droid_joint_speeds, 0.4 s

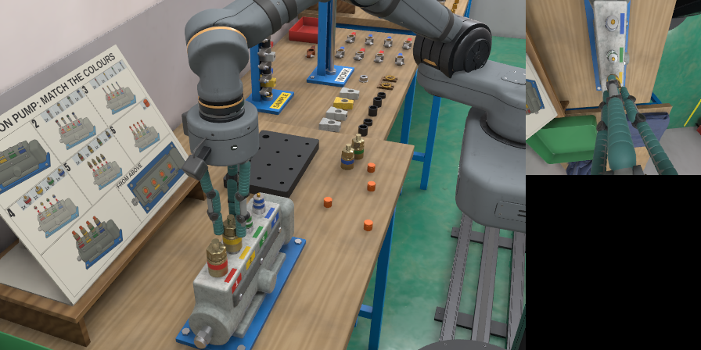R joints 24 -76 47 66 -22 79 80, 486 303 944, 0 0 -100, -77 -63 0, 26. Torso joints 750. Base. Camera 182 950 1512, 30 -78 -56, -94 -34 -3

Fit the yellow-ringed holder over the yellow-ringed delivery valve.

[0.06, -0.07, 0.04, -0.07, -0.02, 0.04, 2.08, 0.86, 0.000, 0.000, 0.000, 0.000]
